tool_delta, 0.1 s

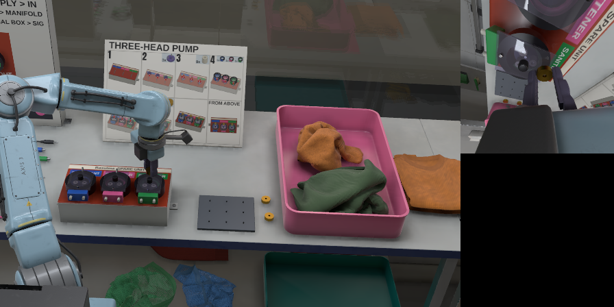R -143 1059 1287, 0 100 0, -58 0 82, 22. Camera 1177, 3 61 79, 100 -5 0

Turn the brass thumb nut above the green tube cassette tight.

R500500500500500499510
